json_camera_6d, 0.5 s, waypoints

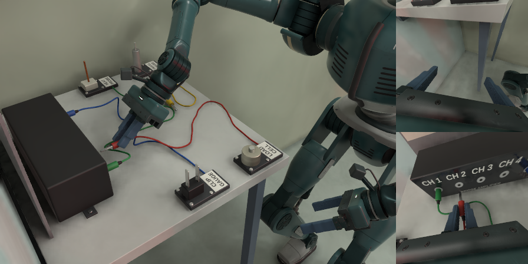R -177 18 842, -59 80 6, -60 -49 63, 13. L 263 193 835, -79 32 53, 48 -23 85, 110. Base. Camera 1452, -1 -78 -63
{"right": {"position": [-0.177, 0.018, 0.842], "rotation": [-0.538, -0.337, -0.773, -0.601, -0.490, 0.631], "gripper": 0.013}, "left": {"position": [0.263, 0.193, 0.835], "rotation": [-0.391, -0.920, -0.023, 0.480, -0.226, 0.848], "gripper": 0.110}, "base": [0.000, 0.000, 0.000]}

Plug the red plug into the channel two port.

{"right": {"position": [-0.193, 0.024, 0.834], "rotation": [-0.543, -0.326, -0.774, -0.601, -0.493, 0.629], "gripper": 0.000}, "left": {"position": [0.263, 0.193, 0.834], "rotation": [-0.391, -0.920, -0.023, 0.479, -0.225, 0.848], "gripper": 0.110}, "base": [0.000, 0.000, 0.000]}
